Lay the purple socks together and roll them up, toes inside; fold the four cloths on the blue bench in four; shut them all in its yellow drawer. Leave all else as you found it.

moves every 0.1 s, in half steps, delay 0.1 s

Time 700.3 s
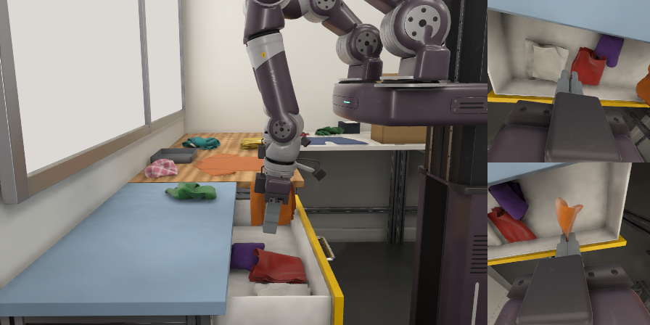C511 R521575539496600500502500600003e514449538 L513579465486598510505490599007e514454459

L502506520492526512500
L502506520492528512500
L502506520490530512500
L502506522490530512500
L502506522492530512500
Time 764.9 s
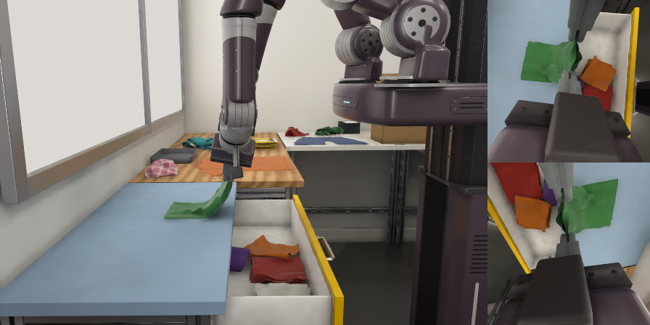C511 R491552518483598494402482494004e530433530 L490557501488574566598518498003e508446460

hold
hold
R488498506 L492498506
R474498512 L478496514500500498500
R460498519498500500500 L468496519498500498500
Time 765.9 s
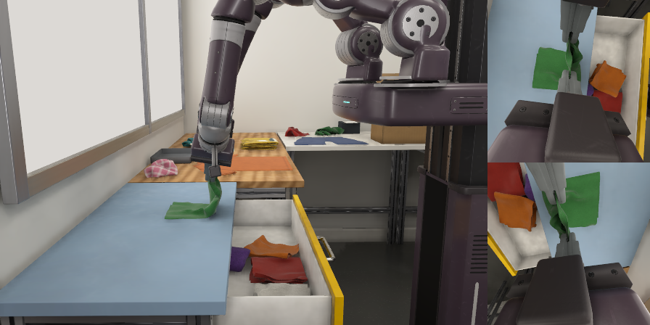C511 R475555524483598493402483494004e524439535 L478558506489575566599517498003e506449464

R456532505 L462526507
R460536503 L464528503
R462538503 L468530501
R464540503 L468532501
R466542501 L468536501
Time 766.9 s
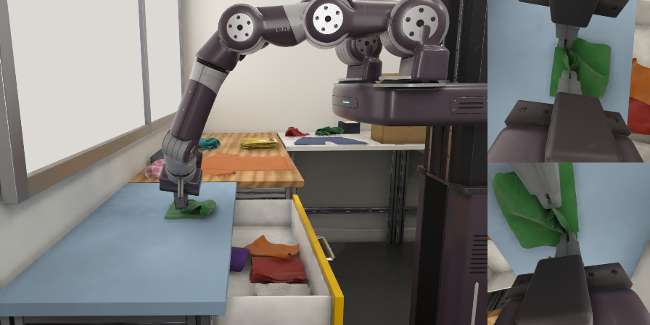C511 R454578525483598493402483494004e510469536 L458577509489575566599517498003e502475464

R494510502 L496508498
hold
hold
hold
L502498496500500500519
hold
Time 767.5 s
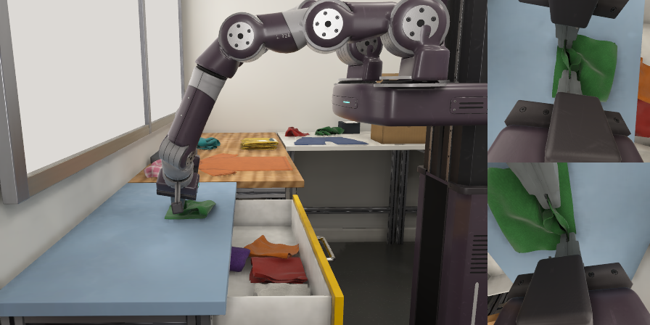C511 R453579525483598493402482495004e509471536 L457579509488575565598517498003e502478464

L504496498
hold
hold
hold
L500498500
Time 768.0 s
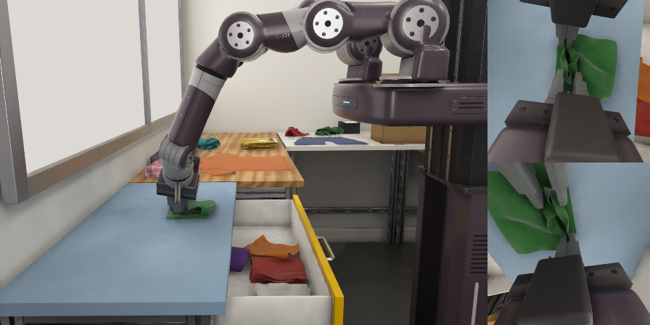C511 R453579526483598493402482495004e509471536 L457578508488575565598517498022e502477464

L496498498
L490498496
L484496496
L480494494500500502500
L478494494500498506500
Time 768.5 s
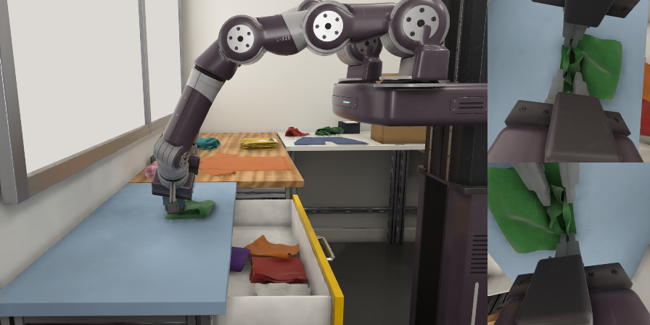C511 R453579526483598493402482495004e509471536 L453578507488575565598518498022e501479463

L478494494498498510500
L482490494498500510500
L486484492498500508500
L490480490496498506500
L496476490496498504500
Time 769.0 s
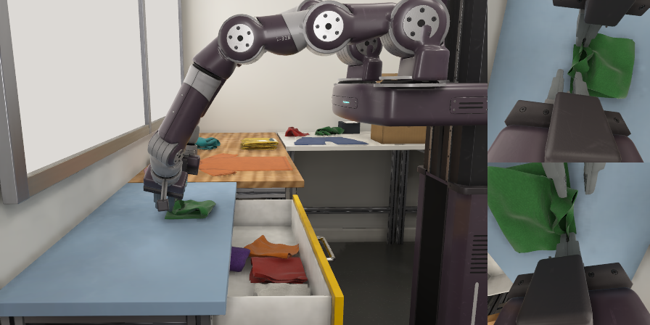C511 R453579526483598493402482495004e509471536 L448575505482575564597525499022e501477462

L500476492
L500478492498500504500
L500482494
L500486496498500502500
L502490498
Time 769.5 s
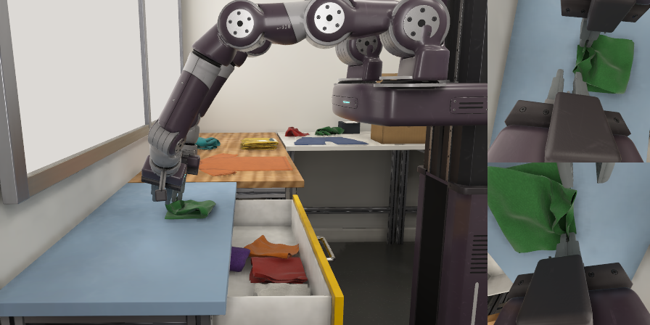C511 R453579526483598493402482495004e509471536 L448570504479575562596527499022e501471461

hold
hold
hold
R502500500500502500520
hold
R502498500500500500500
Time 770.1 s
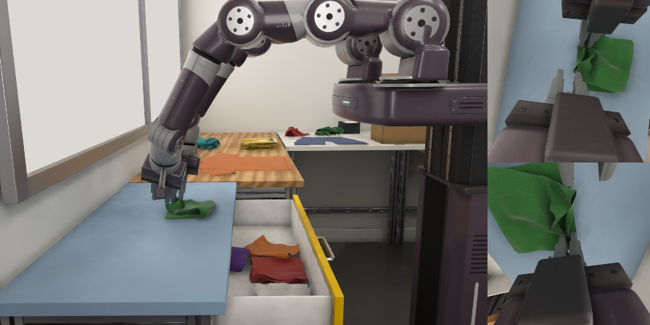C511 R453580526483598493402482495024e509471536 L448570504479576562596527498022e501471461

L502498500
R502498500
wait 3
R500494500 L504496496
R498488502 L510492486498498500500
R500480502498502500500 L514486476496498498500
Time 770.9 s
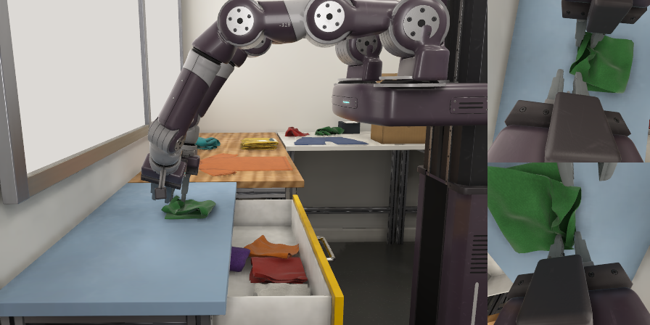C511 R453579526483598493402482495024e509471536 L448570503479576562596527498022e501471461

R506472500496504502500 L515480470494500498500
R512470500494506502500 L519480466492500498500
R516472500494506502500 L519480464492498498500
R520472500494506502500 L519480464494498496500
R520472500494506502500 L519480466494498496500
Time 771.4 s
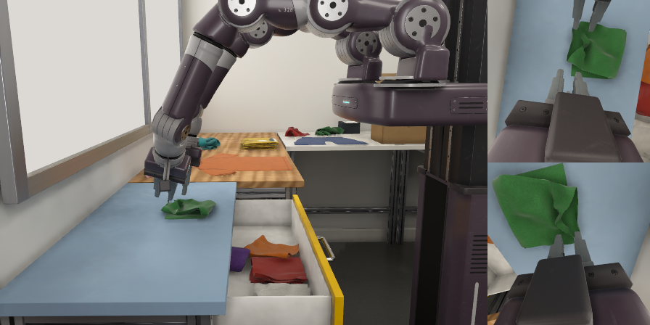C511 R455572526481598490402481500024e511462537 L452565494479580557597526499022e502460456

R518476500494506502500 L517482470494500498500
R514482500494506500500 L514486478494500498500
R510488500 L508492488
L504496496
hold
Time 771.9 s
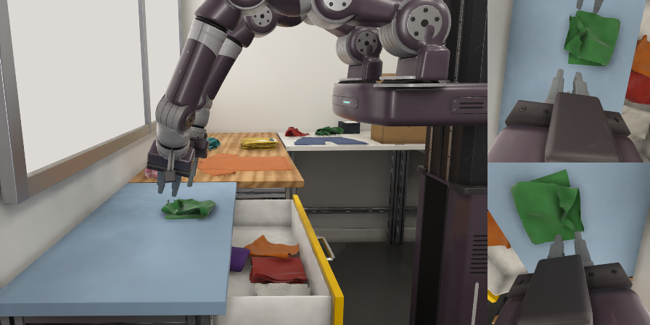C511 R458567526479597487402480505024e513457538 L455562488480582554597524499022e503456454

hold
R502498500500500502500
hold
hold
R502498498498508500540 L508496492
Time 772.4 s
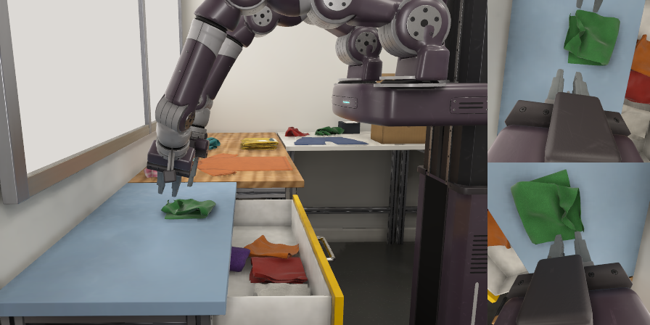C511 R458568526479597487402479505024e514457538 L455562488481582554597524498022e503456454

R504498494494518502500 L516492482
R506498492492524504500 L522490474502500498500
R508500492492530504500 L523488470502500496500
R508500492492532504500 L525488470502500496500
R506500492492532504500 L525488470
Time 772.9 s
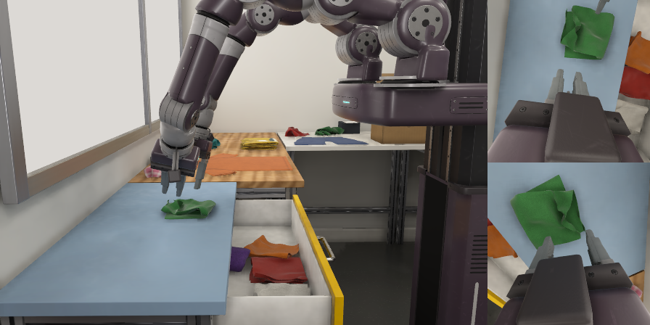C511 R459568524473595486406478527064e515456537 L459560482482582554598522499022e504452449

R508500492490532504500 L527490469502502498500
R506498490490532504500 L525490468504502496500
R508500490490530504500 L527488467
R506500492492530504500 L527488467502500496500
R508500494492532504500 L527488469502500496500
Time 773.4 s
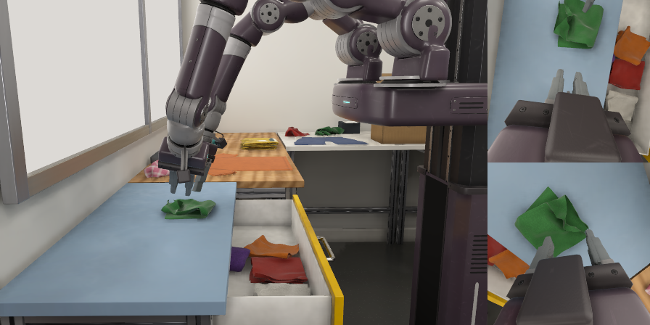C511 R460568521466593486419478555064e519457535 L466557473484581556598520499022e506448442

R508500492490532504500 L525490470502500496500
R508502492490532502500 L525490470
R506504492492532502500 L525488470502502498500
R506506492492532502500 L525488470502502496500
R508506492490530500500 L525488468502500496500
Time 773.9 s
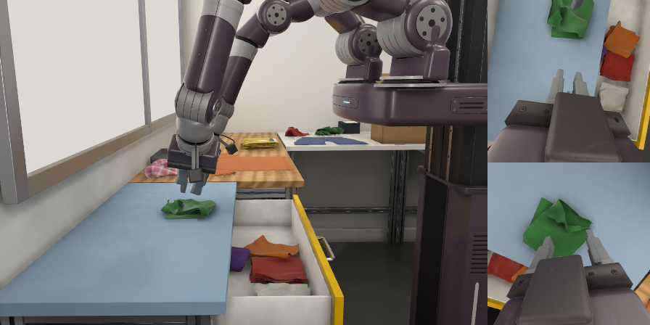C511 R461569519460591490441482578064e522458532 L472555464487580558599517499022e509445435

R508504494490530500500 L525490470502500496500
R508506494492532500500 L527490471502502496500
R508506494492532500500 L525488470502502498500
R508506492490532500500 L525488470502500498500
R508506492490532500500 L527490469502500496500
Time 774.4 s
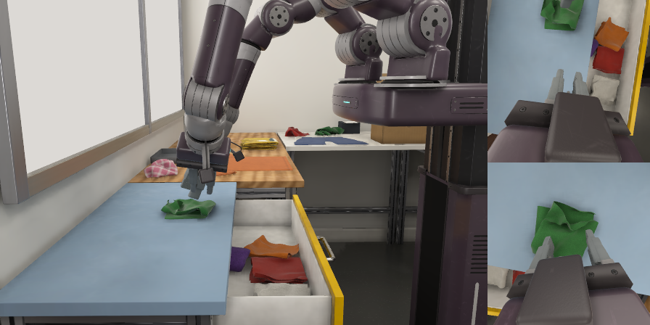C511 R463571517457590495467490594064e522459529 L479552455489580559599514498022e512442427

R508506494492532500500 L527490469502500496500
R506506494492532502500 L525488470502502496500
R508508494492530502500 L525488470502502496500
R506506496492524500500 L520490478
R504502496494516500500 L514494486
